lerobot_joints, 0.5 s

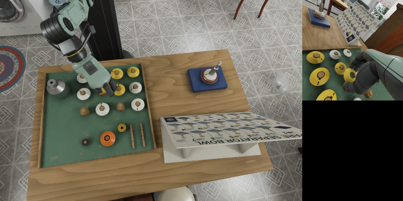R joints 4 -2 120 23 -88 -35, 506 64 80, 0 0 -100, 81 59 0, 49, tips 19 20 149, 31 89 150, 8 89 149, -13 51 68. Torso joints 737. Base. Camera 821 172 707, -34 11 -94, 15 99 6
{"j1.pos": 4.1, "j2.pos": -2.5, "j3.pos": 120.5, "j4.pos": 22.8, "j5.pos": -88.4, "j6.pos": -35.0, "grip.pos": 43, "thumb_x.pos": 19.5, "thumb_y.pos": 20.3, "thumb_z.pos": 148.8, "index_x.pos": 30.8, "index_y.pos": 88.7, "index_z.pos": 149.7, "middle_x.pos": 7.6, "middle_y.pos": 88.9, "middle_z.pos": 149.5, "ring_x.pos": -13.3, "ring_y.pos": 50.8, "ring_z.pos": 67.9, "t1.pos": 737.1, "forward.pos": 0.0, "left.pos": 0.0, "turn_left.pos": 0.0}

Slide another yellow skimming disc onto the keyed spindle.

{"j1.pos": -18.7, "j2.pos": -0.1, "j3.pos": 124.1, "j4.pos": 5.3, "j5.pos": -87.4, "j6.pos": -6.8, "grip.pos": 30, "thumb_x.pos": 20.5, "thumb_y.pos": 37.3, "thumb_z.pos": 146.0, "index_x.pos": 29.9, "index_y.pos": 80.8, "index_z.pos": 148.3, "middle_x.pos": 7.7, "middle_y.pos": 81.1, "middle_z.pos": 147.6, "ring_x.pos": -13.3, "ring_y.pos": 52.3, "ring_z.pos": 67.4, "t1.pos": 737.1, "forward.pos": 0.0, "left.pos": 0.0, "turn_left.pos": 0.0}
